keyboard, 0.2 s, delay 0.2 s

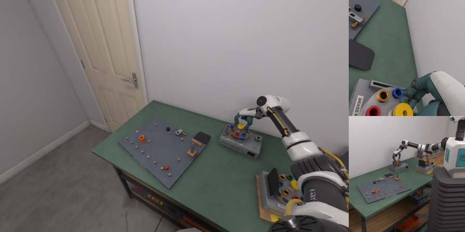R 384 531 574, 0 100 -1, -56 1 83, 27, tips 15 26 124, 24 68 125, 6 68 125, -9 40 62, -21 40 56. Base. Head -22 38. Camera 1524, 0 62 78, 100 0 0

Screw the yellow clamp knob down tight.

> e17 x15 ring -1 0 -1 little 0 0 -1
